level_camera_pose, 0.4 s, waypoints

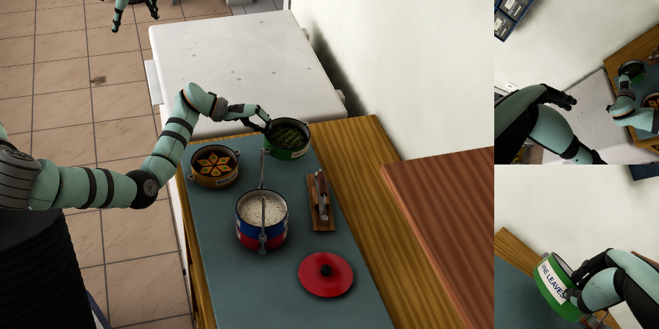R 45 1046 1214, 59 80 -10, 79 -60 -13, 0, tips 14 35 102, 18 48 103, 3 48 103. L -246 715 1197, 0 100 0, -81 0 -59, 81, tips 13 10 103, 18 -89 104, 3 -90 105. Base. Camera 1141, 0 69 72, 100 0 0
R511761553559580490579440487000t500500500i500500500m500500500 L439679549500600500419500441081t500500500i500500500m500500500 B500500500

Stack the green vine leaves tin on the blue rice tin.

R512735531562578506578438508000t502516492i499491496m501492495 L438679549
